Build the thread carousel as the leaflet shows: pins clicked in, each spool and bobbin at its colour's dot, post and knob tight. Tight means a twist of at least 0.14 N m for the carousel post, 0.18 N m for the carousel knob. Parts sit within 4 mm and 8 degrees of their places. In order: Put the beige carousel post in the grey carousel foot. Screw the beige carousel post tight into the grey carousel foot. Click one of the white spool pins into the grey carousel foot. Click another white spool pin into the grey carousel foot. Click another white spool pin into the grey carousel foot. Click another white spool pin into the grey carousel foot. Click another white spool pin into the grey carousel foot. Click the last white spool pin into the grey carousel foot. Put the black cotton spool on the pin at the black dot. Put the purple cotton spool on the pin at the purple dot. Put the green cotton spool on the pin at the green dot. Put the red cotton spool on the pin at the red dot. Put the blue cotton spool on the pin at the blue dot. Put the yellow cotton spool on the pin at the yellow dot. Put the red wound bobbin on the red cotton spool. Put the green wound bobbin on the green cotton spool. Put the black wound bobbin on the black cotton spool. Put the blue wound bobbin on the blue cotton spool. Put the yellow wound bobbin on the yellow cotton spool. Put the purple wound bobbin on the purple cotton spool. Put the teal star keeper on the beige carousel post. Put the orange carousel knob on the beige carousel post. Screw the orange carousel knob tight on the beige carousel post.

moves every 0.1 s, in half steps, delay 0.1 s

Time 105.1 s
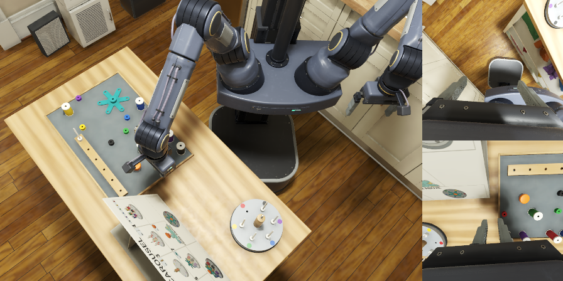C562 R463761361500600500430500571021e496658417 L627726393500600500400500498110e655649464

R404502554
R400504555
R400504555
R400502555
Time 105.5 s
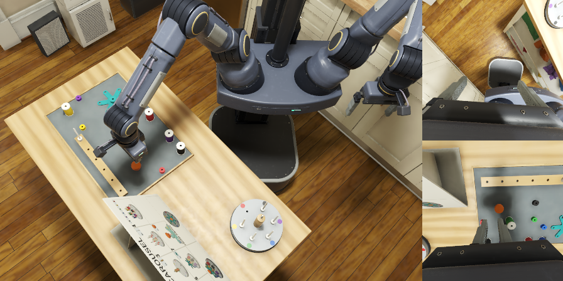C562 R445762370500600500430500571021e489660419 L627726393500600500400500498110e655649464

R402504553
R404504554
R404506554
R401506557
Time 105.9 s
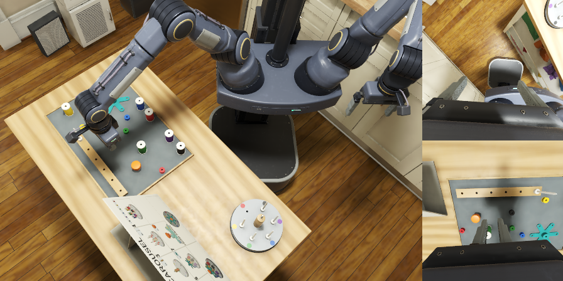C562 R424763381500600500430500571021e480666420 L627726393500600500400500498110e655649464

R404506554
R404508554
R406510552
R417510547
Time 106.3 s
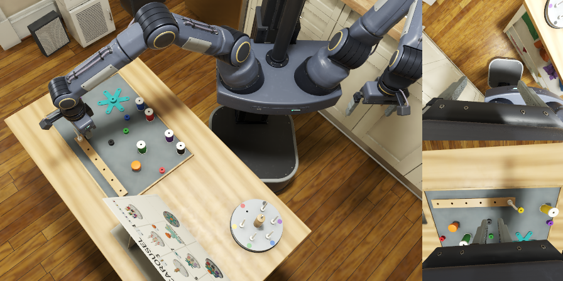C562 R401766393500600500430500571021e469675420 L627726393500600500400500498110e655649464

R436510538
R465506522
R489502509
hold
